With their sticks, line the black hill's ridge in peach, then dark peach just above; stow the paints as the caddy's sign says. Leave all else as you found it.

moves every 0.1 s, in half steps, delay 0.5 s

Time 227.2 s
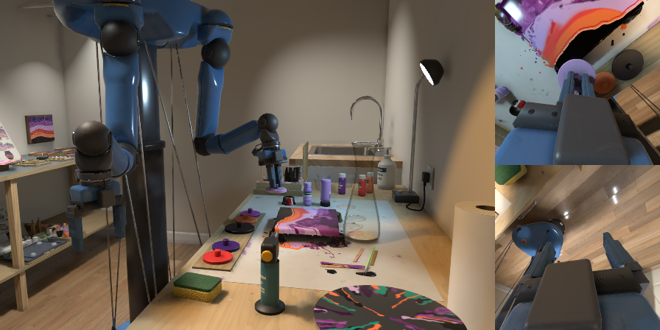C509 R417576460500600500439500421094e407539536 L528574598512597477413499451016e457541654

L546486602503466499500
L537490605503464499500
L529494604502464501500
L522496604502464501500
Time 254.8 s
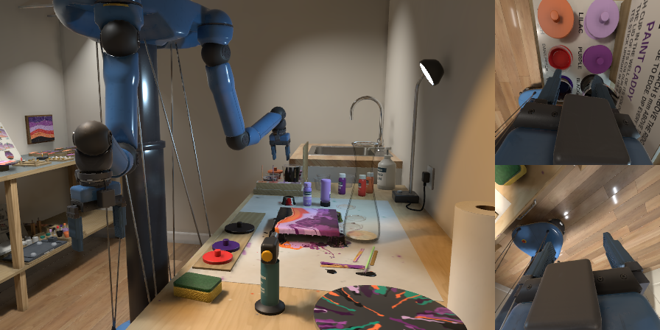C509 R417576460500600500439500421094e407539536 L544569738511597523591500458060e490537668

L512498366499558504500
L508502365499558504500
L504506365497558503500
L501506367497558503500
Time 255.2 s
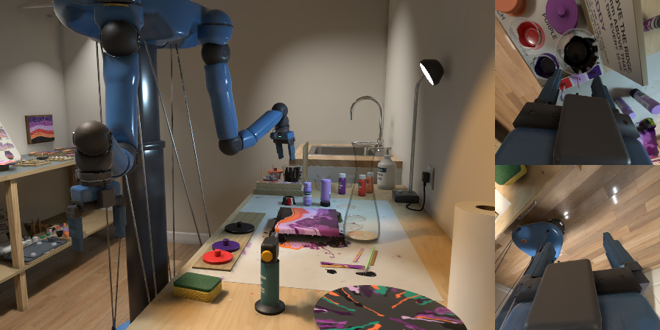C509 R417576460500600500439500421094e407539536 L548565709518597516566500425060e483541655

L495508366499560502500
L489512366499560502500
L482514366499560502500
L477512369499562502500
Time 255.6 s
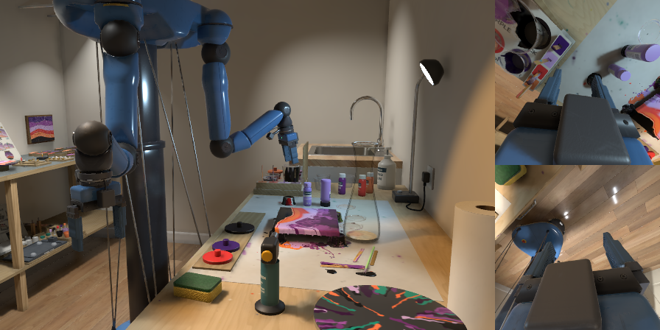C509 R417576460500600500439500421094e407539536 L550565680520598508529502404060e474542646

L471512368497562501500
L466514369497560501500
L461514371498560499500
L457514372496560499500
